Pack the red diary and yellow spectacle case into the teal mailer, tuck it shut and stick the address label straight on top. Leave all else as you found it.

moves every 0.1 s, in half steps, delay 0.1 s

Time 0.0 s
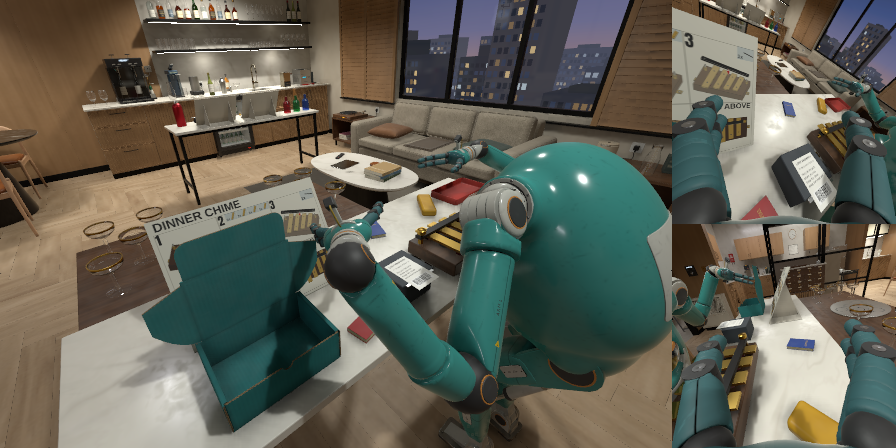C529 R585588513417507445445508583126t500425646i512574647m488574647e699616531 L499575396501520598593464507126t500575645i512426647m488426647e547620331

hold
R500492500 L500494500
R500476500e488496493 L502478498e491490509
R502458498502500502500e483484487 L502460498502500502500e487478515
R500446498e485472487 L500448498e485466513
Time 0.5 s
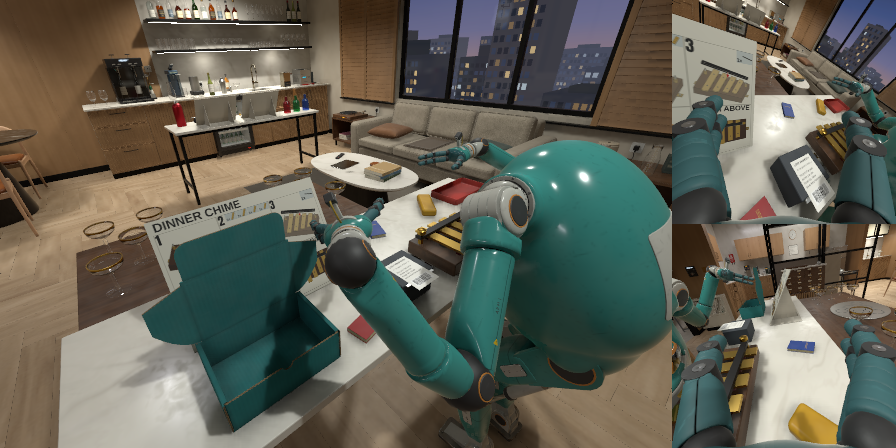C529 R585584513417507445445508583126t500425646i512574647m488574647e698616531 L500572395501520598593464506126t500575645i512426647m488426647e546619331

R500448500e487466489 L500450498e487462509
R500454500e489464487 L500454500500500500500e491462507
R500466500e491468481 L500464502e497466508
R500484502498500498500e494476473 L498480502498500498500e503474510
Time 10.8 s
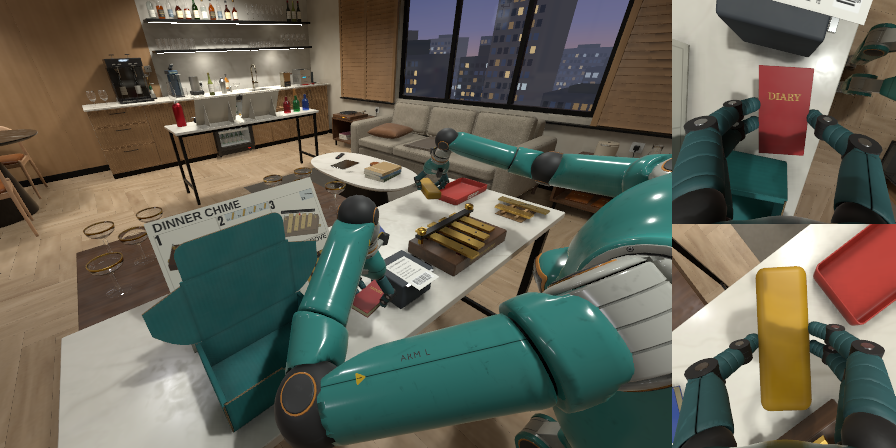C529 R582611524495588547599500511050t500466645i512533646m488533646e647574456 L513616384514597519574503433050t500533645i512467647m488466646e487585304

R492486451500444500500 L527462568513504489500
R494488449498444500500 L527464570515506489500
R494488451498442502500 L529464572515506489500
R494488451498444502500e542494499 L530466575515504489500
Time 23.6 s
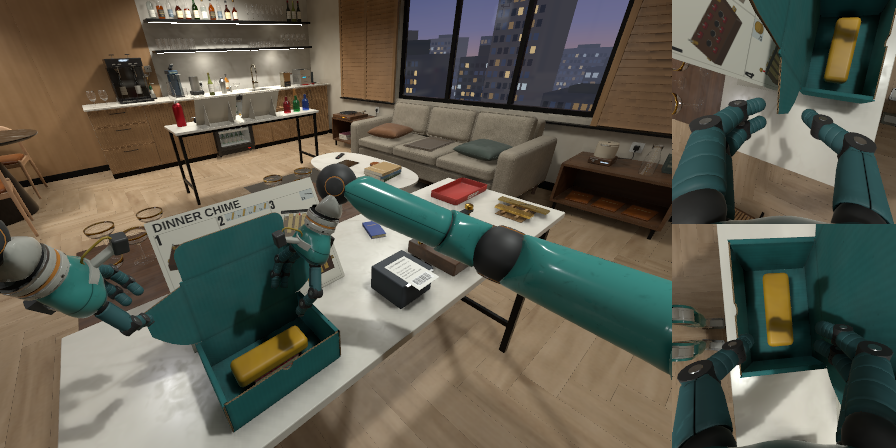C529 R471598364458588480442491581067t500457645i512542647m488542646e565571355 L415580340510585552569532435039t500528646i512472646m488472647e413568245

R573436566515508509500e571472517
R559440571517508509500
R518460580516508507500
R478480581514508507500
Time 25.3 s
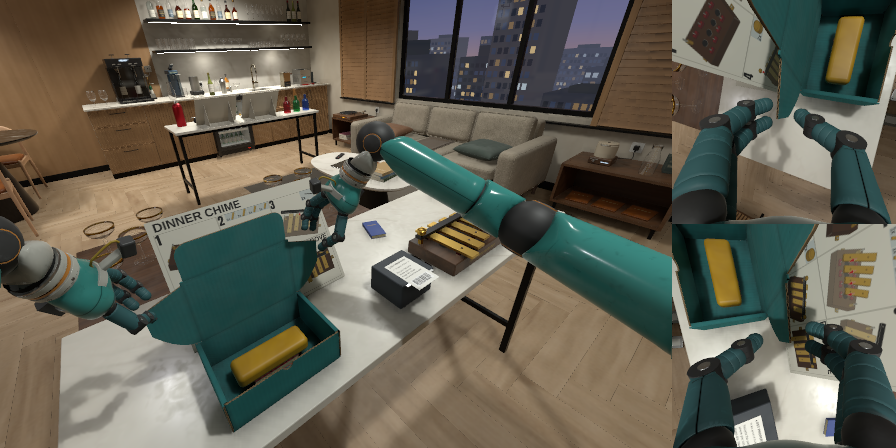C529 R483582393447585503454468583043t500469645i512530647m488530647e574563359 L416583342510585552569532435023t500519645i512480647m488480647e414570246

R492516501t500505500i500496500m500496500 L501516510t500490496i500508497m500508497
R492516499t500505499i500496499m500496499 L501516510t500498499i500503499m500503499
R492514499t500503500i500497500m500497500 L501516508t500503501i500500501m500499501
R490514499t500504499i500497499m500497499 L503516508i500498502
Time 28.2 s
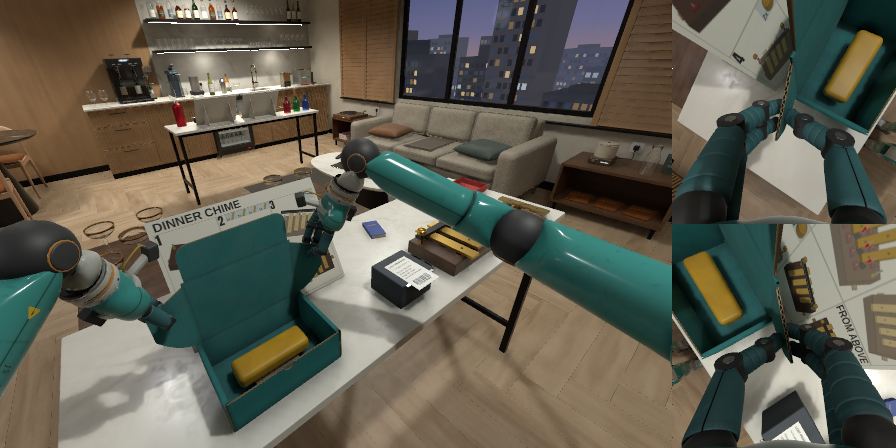C529 R480590390455589509484483597000t500493645i512506646m488509646e570566358 L420591344503589546590517461000t500508645i512495646m488492646e416573250

R498500476480544500500 L522498496494456479500
R496498476480544500500e496498498 L524498498496456480500
R494498475480544502500 L524498500498456480500
R492500477479544506500 L524500502500456480500
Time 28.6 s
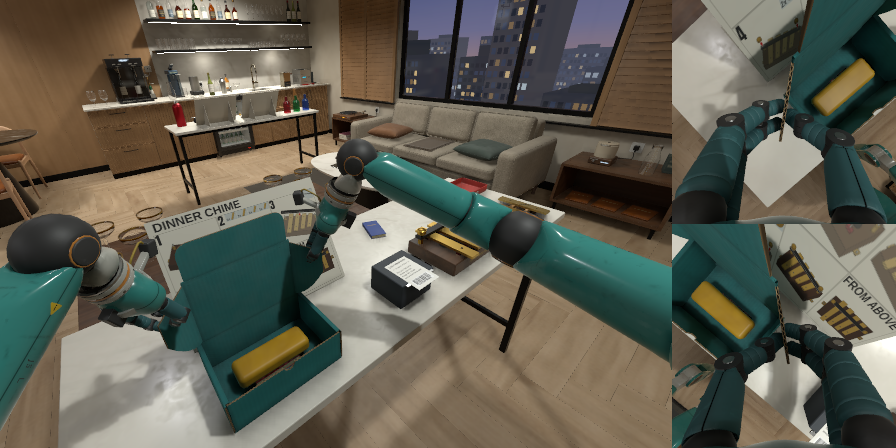C529 R480590385459590510518497598000t500493645i512506646m488508646e570567358 L424591343501591542600502493000t500508645i512495646m488493645e418574252

R488502477479544508500 L524502504502456480500
R488500479481544509500 L524500506503456480500m500517492e511522509
R488500479483544511500 L521500508505456480500e511526509
R485500481483542513500t500523486m500482492 L521500510507456481500e512524507
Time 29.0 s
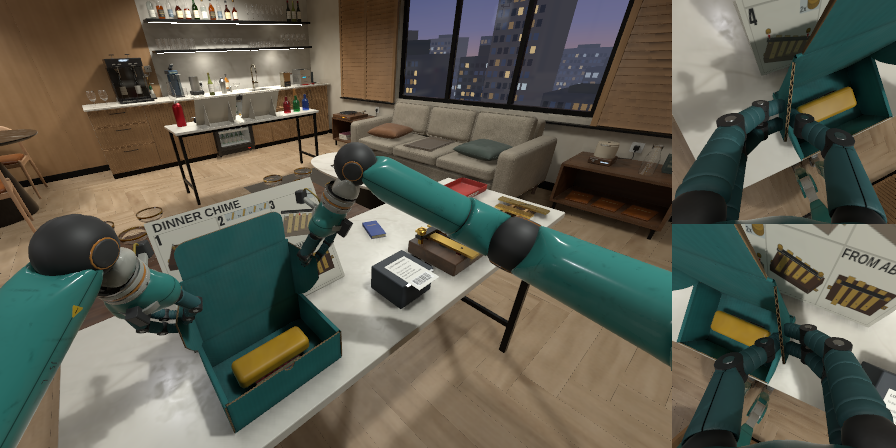C529 R478590381457590512549512586000t500493645i512506646m488507645e569569357 L429591343499590544596488526000t500508645i512495646m488494645e419577254

R483502483485542515500 L521500510511456481500
R481502485487544515500 L519500511511458483500
R481502485489542515500 L517502513511458485500
R483502487491538515500 L517500515513462487500
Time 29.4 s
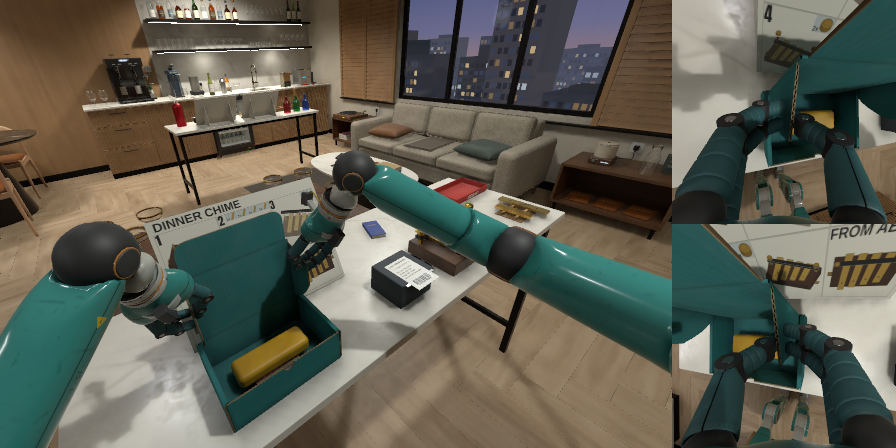C529 R475590378453587518573526564000t500492645i512506646m488507645e568573356 L432591345495587549580473554000t500509645i512495646m488494645e422581255

R487500491493524512500 L513500511511476493500
R492500495497510508500 L506500504506490496500t500475485m500515493
R494500498500502504500i500484492m500484493 L504500502502498498500
hold
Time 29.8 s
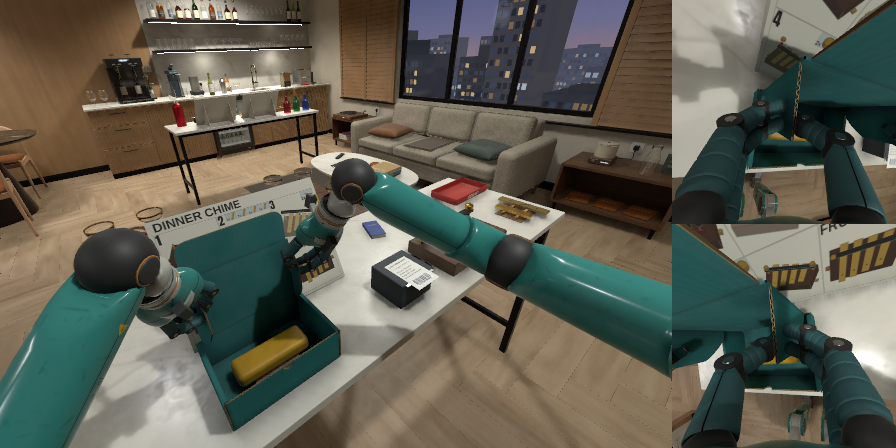C529 R474590377451584522580533550000t500492646i512506646m488507645e568576355 L434591347491584553568467565000t500509646i512495646m488494645e423584256

hold
hold
R507506490509496513500t500522488i500487494m500487495 L511506493514508505500t500478487i500514494m500512495
R517514481518492521500t500520489i500489495m500488496 L517514483527512512500t500480489i500512495m500511496
R522520476522492526500t500518490i500490495m500490496e571554493 L524520478533506515500t500482490i500511496m500509497e499560440
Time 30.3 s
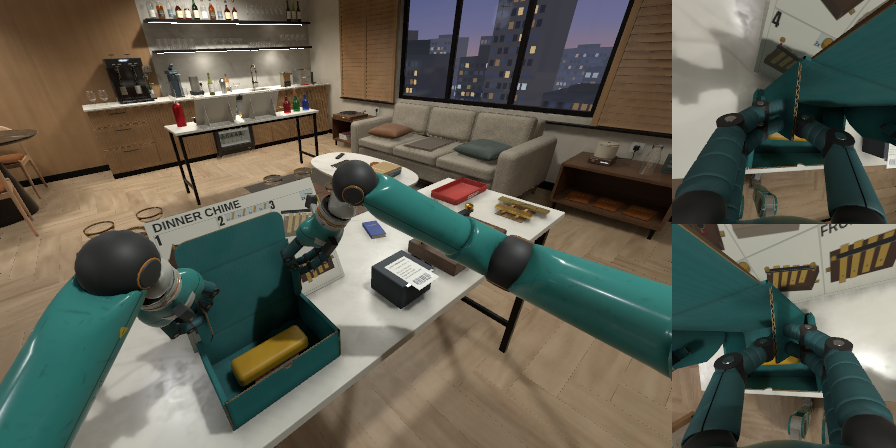C529 R473590377450583523579534551000t500492646i512506646m488507645e570578355 L434591347491584554569467564000t500509646i512495646m488494645e423585254

R520522473522496528500t500517491i500491497m500491497e571554487 L526522476533500515500t500483491i500510496m500508497e507562440
R518526473518496525500 L524526476529502512500t500484491i500509496
R518528473514494523500t500516491i500492497m500492497 L522528476525508508500t500484492m500507498
R518530475511492519500m500492497 L522530478520510505500i500508497
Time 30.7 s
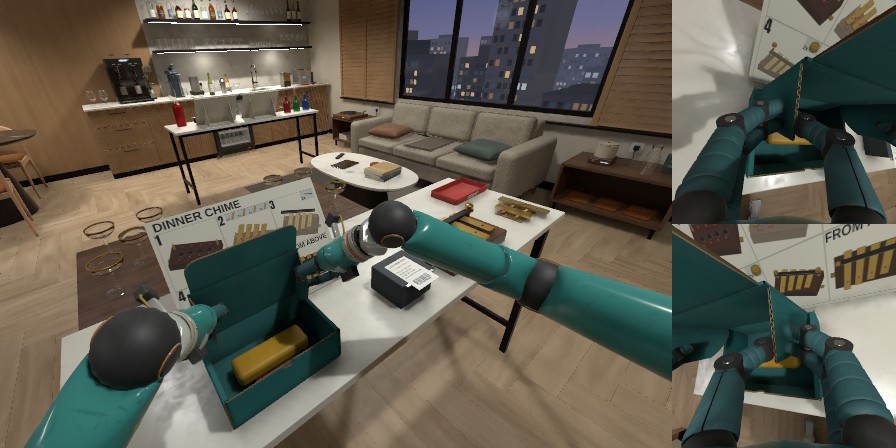C529 R478594371433566534570539560000t500491646i512506646m488507645e584590353 L439596341483566573575461553000t500510646i512494646m488493645e423597241

R516532477507490515500t500516492i500493497 L520530479516510503500t500485492m500507498
R516534479505488510500t500516492i500493498 L518532479512512501500
R515536483503486508500m500492497 L513536481510516501500
R513536487502484506500t500515492i500493498 L511536483508518501500
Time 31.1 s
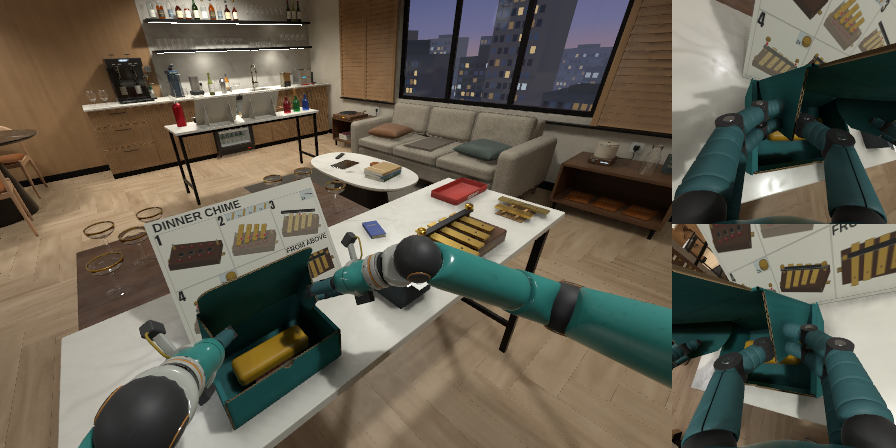C529 R482600366424556534561542567000t500491646i512507645m488508646e595598348 L442601337485556581579458544000t500510646i512494646m488492646e425605229

R511538489500482504500 L509536485504518500500i500508497
R511536491500482504500e537502493 L509536489502518498500m500509496
R508534495500486502500e530498496 L507532490502516498500
R504524496498490500500 L502522494
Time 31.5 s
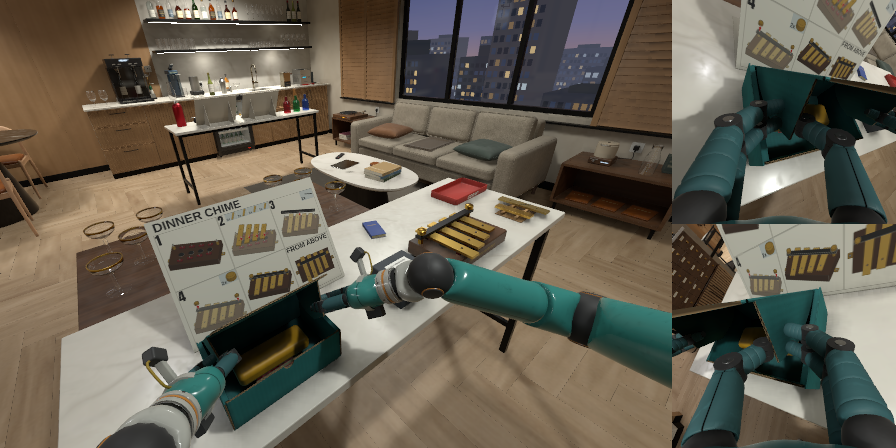C529 R485607364419552527552543574001t500491646i512508646m488509647e603601345 L444608333494552585584457533001t500510646i512492646m488491647e425607219

R502514498 L502512498500506498500
hold
hold
L502506500
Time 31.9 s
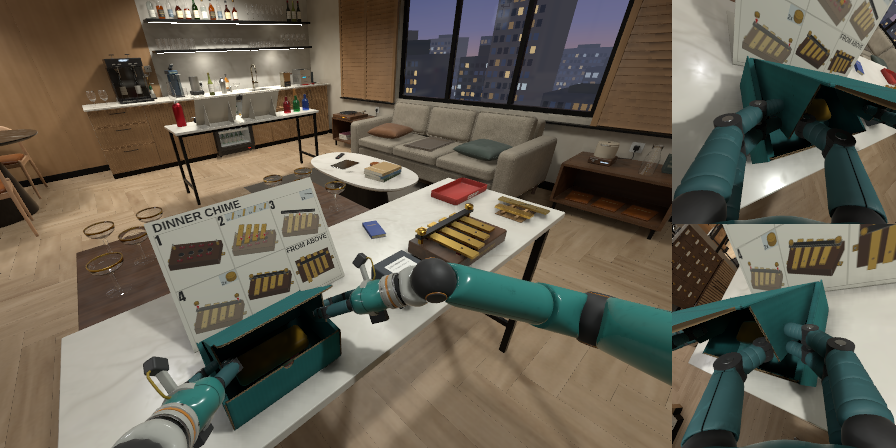C529 R486609363418551524549543576001t500490646i512508646m488509647e606601345 L444610333496551586585457530002t500510646i512492646m488491647e425607216

hold
Rt500512494i500494498m500493497 Lt500489495i500507498m500508497
R498504500t500504498i500498499m500497499 L502502500t500496498i500502499m500503499
R498502500t500499500i500501500m500501500 Lt500501500i500499500m500499500
R498500500t500498500i500502500m500502500 L502498500t500502500i500498500m500498500
R500498500498498500500t500497500i500504501m500503500 L500496500500504498500t500503500i500497500m500497500
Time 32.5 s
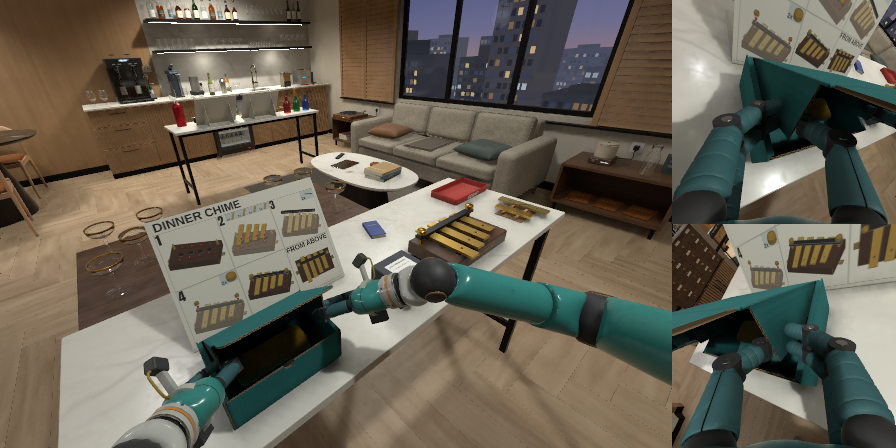C529 R486610363418552524549543576003t500489646i512509646m488510647e605601345 L444611333497552585585457529004t500511646i512492646m488490647e425607216

R500496500498496502500t500496500i500505500m500504500 L502496500t500504500i500496500m500496500
R502496496498496504500t500491499i500510500m500510499 L502496496502504498500t500511500i500487500m500488499
R511492489498494506500t500493499i500509500m500507500 L507492486504508496500t500518500i500477500m500481500
R522490480497490508500i500508500 L512490473506510494500t500523500i500471499m500476500
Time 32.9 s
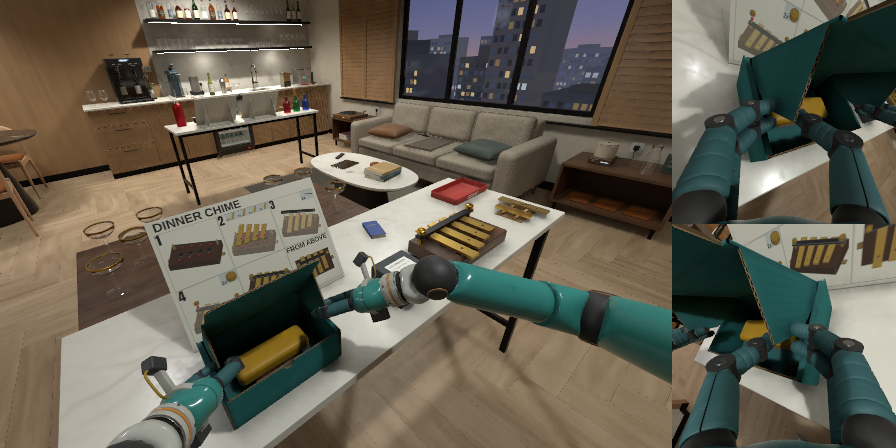C529 R486609363416550521546545576018t500482646i512517646m488517646e606600345 L445610332500551586586455526021t500520646i512482646m488481647e424607215

R536486475495486510500t500499500i500505500 L517486459509512493500t500526499i500468498m500475499
R540482471493486510500i500500501 L510484453509516491500i500482499m500481499
R522460472490490501500i500497500 L466470467499516488500i500493500
R496440472487492491500 L419458490485514487500t500504500i500500501
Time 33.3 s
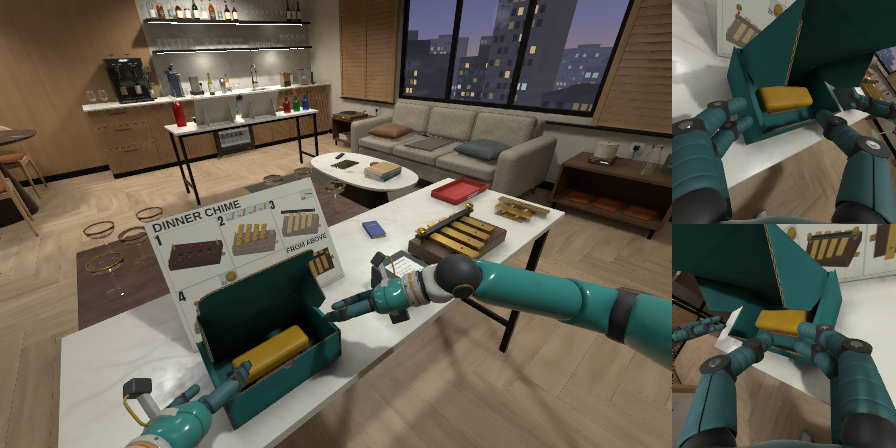C529 R494605356412546511536551578024t500480645i512522647m488519647e616598343 L447606323512546588585449515077t500547645i512451645m488455646e423603204

R482432475483494487500e461446541 L393450510479514486500
R482432475483496485500 L394454526477516486500e464428547
R484430475485496485500i500499500 L417472558477518484500e481470597
R482430475483494485500 L447494588475518484500e496488638
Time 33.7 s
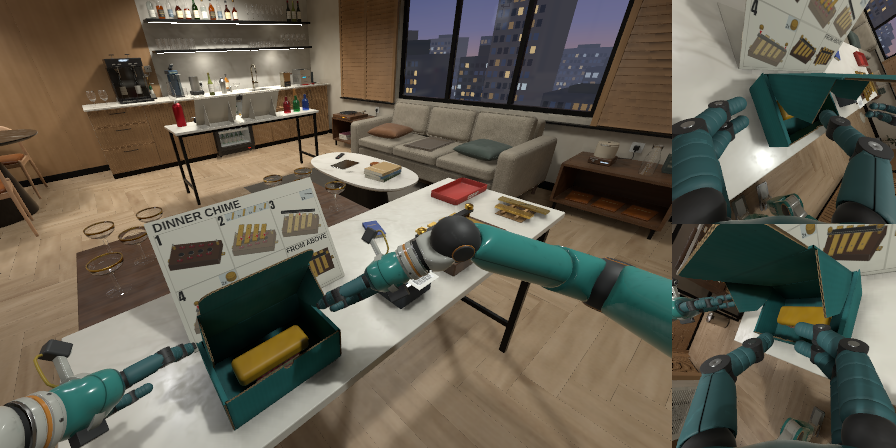C529 R491590350417555502539556573022t500480645i512520646m488519647e610587351 L425597326526557578581443515081t500549646i512451646m488452646e413584206

R475430480483494483500 L478510609475516486500
R471432482483496483500 L504520613477514488500
R463438485483496485500 L530528609479512488500
R456442493483496485500 L546528602479512488500
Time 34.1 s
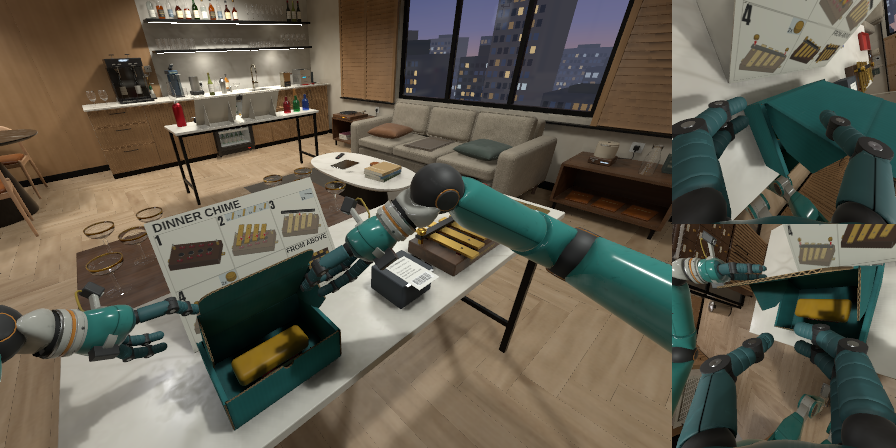C529 R485575346424565492544560567022t500480645i512519646m488519647e596576358 L423599349543566562576437515081t500549646i512452646m488452646e414581238

R452452498485494485500 L554528588481510491500
R452458504487496487500 L554526578483510493500
R449462506487496487500 L553530566484508493500
R443460508485496487500 L554534554486506495500
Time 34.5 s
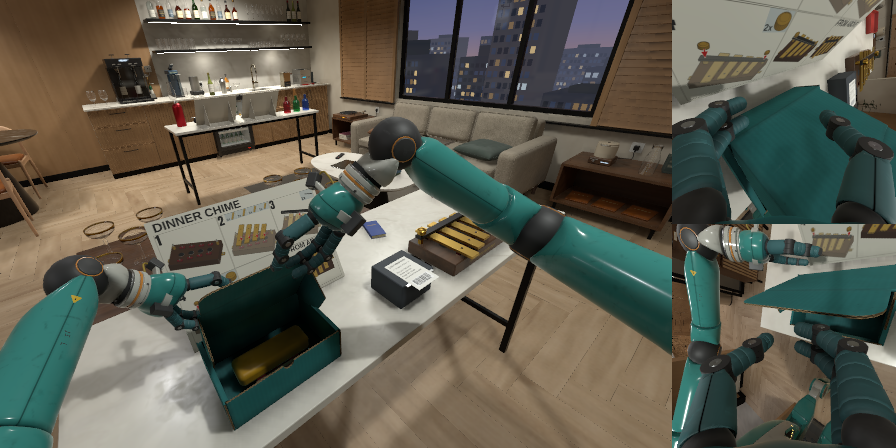C529 R475565345433572481548562562022t500480645i512519646m488519647e579565360 L435605368553570548572433517081t500549646i512452646m488452646e427574267

R451470506489498489500 L546538534490504497500
R476486504 L535534511
L520524498
R500500500500500500500 L508512495
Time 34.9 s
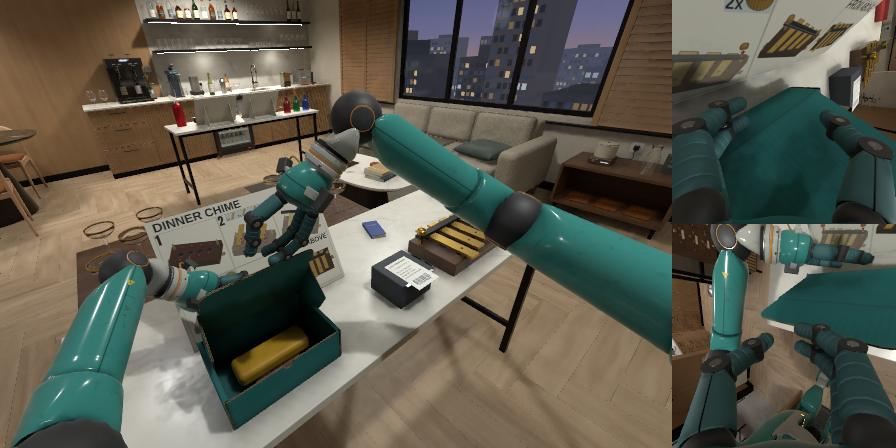C529 R467560346438574475551562559022t500480645i512519646m488519647e566558358 L444612373556571542571432519081t500549646i512452646m488452646e438571279

L502504498
R500500500
hold
L500500500
hold
R502504500t500505500i500496500m500495500 L502500498502502500500
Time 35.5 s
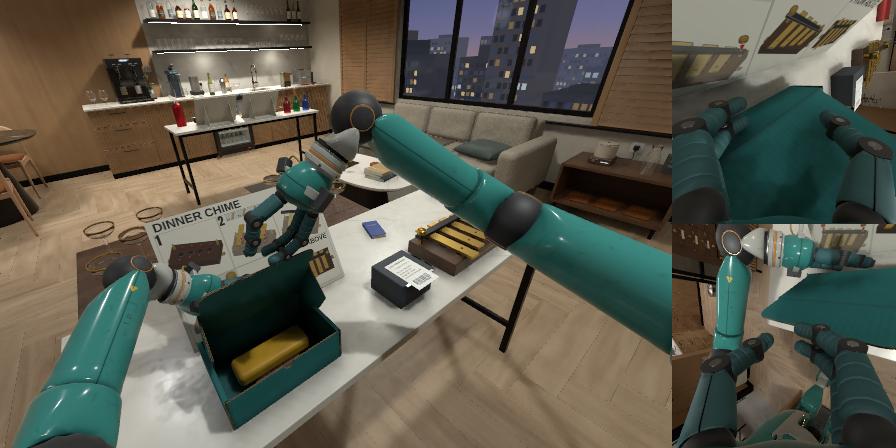C529 R467560346438574475551562559022t500480645i512519646m488519647e566558358 L445613373556571543571432519081t500549646i512452646m488452646e437573277

R502510500502500502500 L502502494506504502500
R502514500504500502500t500505500i500496500m500495500 L503502490508508505500
R504516498504500502500t500505500i500495500m500495500 L503502488508508507500
R504514498t500505500m500495500 L505500490506506504500
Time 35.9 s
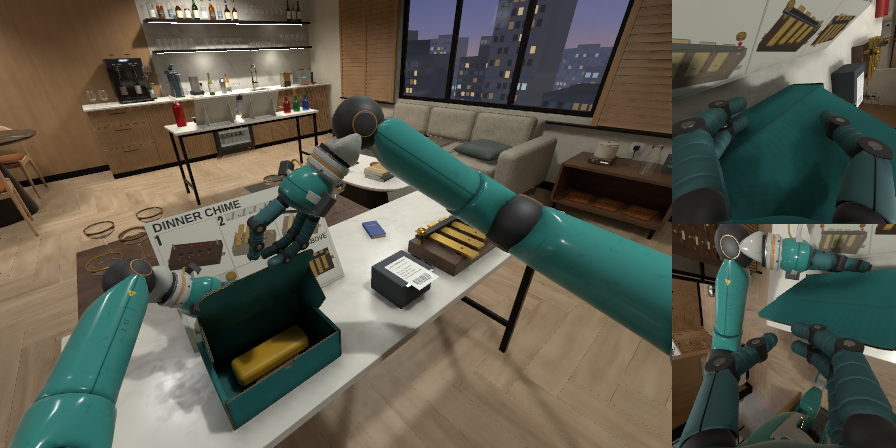C529 R467562346437574476551562560013t500485645i512515646m488515647e567559358 L445613372556571543573433514081t500549646i512452646m488452646e435575275

R504514500502500502500t500505500i500495500m500495500
R500516502t500505500i500495500m500494500 L502498500500502500500
R496518506502498500500t500505500i500495500m500494500 L500500500
R498520504504500502500t500504500i500495500m500495500
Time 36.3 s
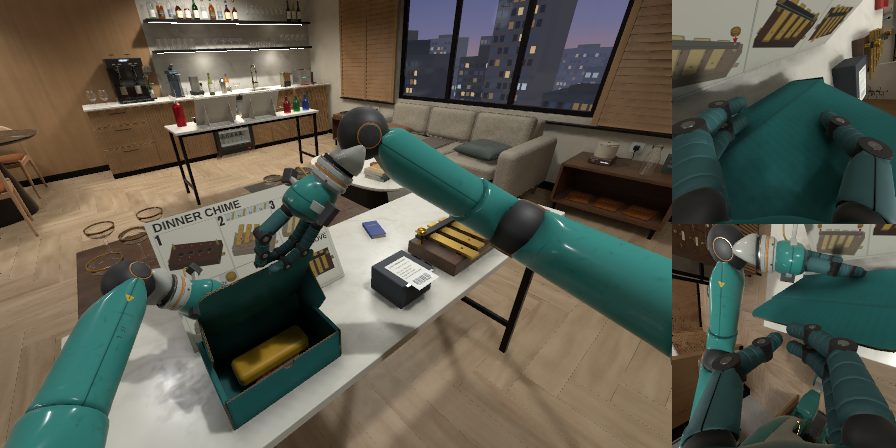C529 R468564346436573478550562561003t500490645i512511647m488510647e569562358 L446613370556571544575435511081t500549646i512452646m488452646e434576273

R502522494508500507500t500501500i500499500m500499500
R511528487515500511500t500504498i500497499m500496498
R515534481525500518500t500509496i500494498m500493497
R518538477528500522500t500513494i500491496m500490495
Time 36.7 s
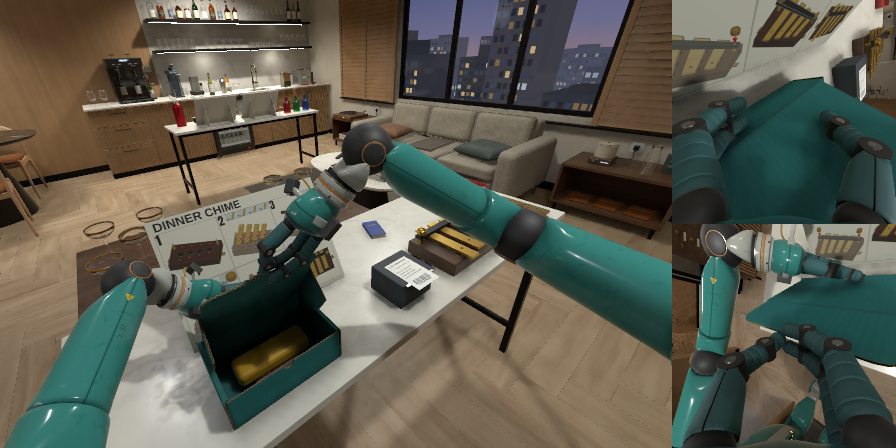C529 R468570345433572482546560565000t500494645i512506646m488505647e572566358 L446613370556571543575435510081t500549646i512452646m488452646e434576273

R520540475530500524500t500510495i500494497m500492496
R517548481528502522500t500505498i500498499m500496499
R513552485527502518500t500504498i500499499m500498499 Lm500501500
R509556491523500516500
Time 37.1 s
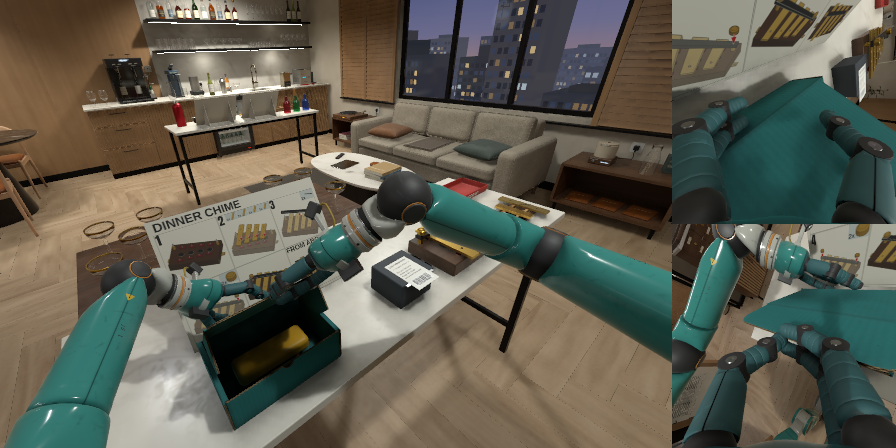C529 R473577340420560497536552578000t500495645i512503645m488503646e584576358 L446613370556571543575435510081t500549646i512452646m488451646e434576273

R504558494519500513500i500499500e533546484 Lm500502501
R502560498515502509500e525542484 Lm500503501
R498558502512504505500e517540483 Lm500505501
R496556504506502502500
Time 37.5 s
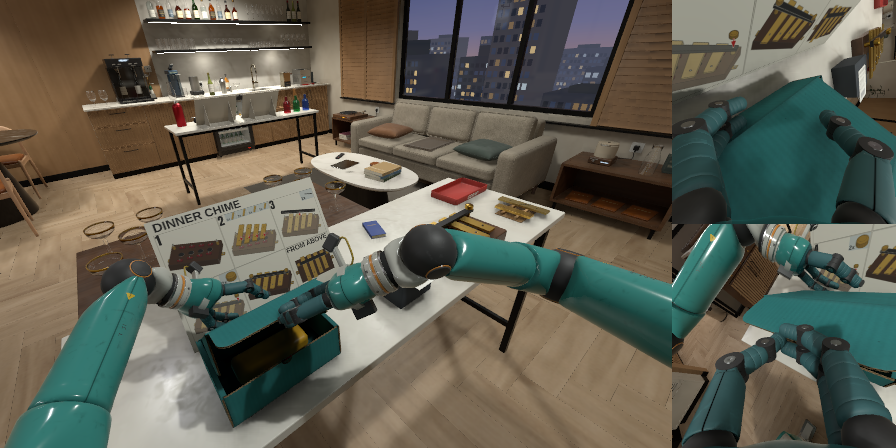C529 R475586337414550504530543585000t500494645i512503645m488503646e592586355 L445613371556571544575435509082t500549646i512452646m488449647e434576274

R496554504 Lm500504500
R495554508 Lm500504500
R493550512
R491548513t500505498m500497499
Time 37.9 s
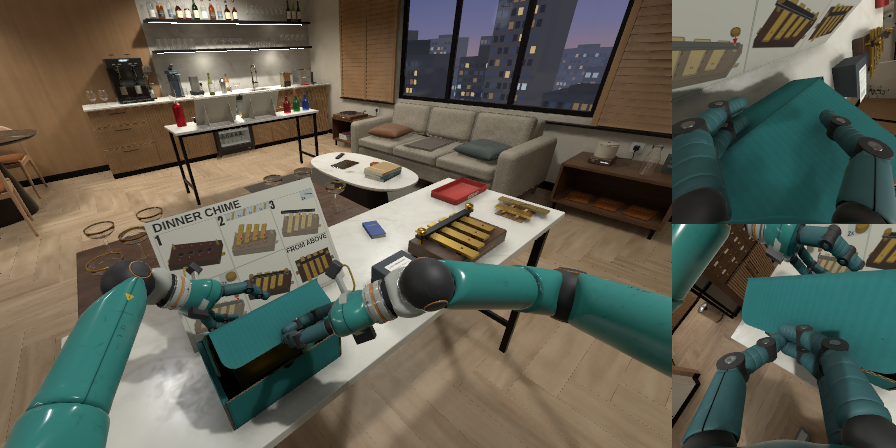C529 R475597337413549506529542586000t500495645i512502645m488503646e594593351 L445613370556571543575435510080t500549646i512452646m488452647e434576273

R491544515t500506497i500499499m500496498
R491540515502502500500t500507497i500498499m500495498e500514494
R493536512504502502500i500498499
R495528510504500502500t500508497i500497499m500494498
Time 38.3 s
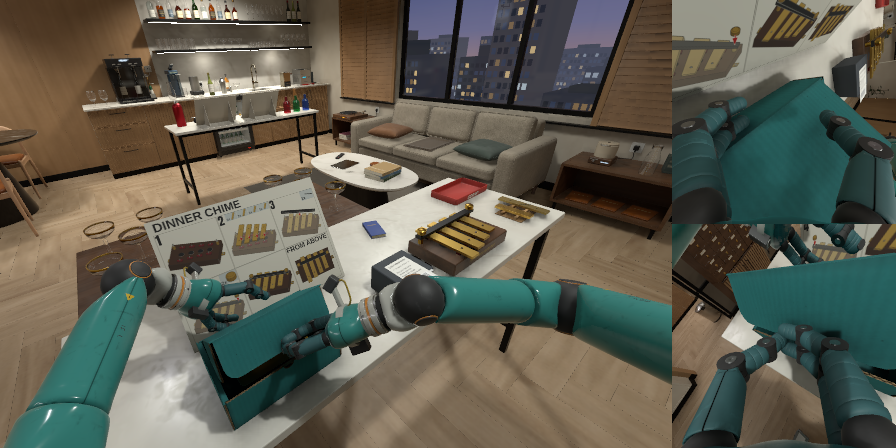C529 R473605339413549506529541586000t500495644i512502645m488503646e595597349 L445613370556571543575435510080t500549646i512452646m488452647e434576273

R497514508t500509496i500497498m500494497 Lm500502500
R498508506t500503499i500501500m500498499
R498506504500502500500t500501500i500502501m500499500
Ri500502501
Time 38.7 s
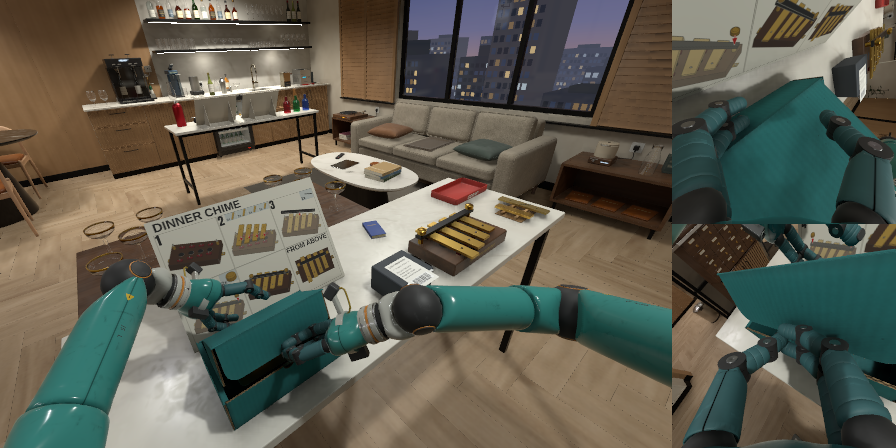C529 R473609340412547508529540587000t500496645i512502645m488503646e596599348 L446613370556571543575435510080t500549646i512452646m488453647e434576273

hold
Ri500502500m500499499
Lm500501499
hold
Rt500502499m500498500
hold
Rm500498499 Lm500502500
Ri500502501m500498499
Lm500502501
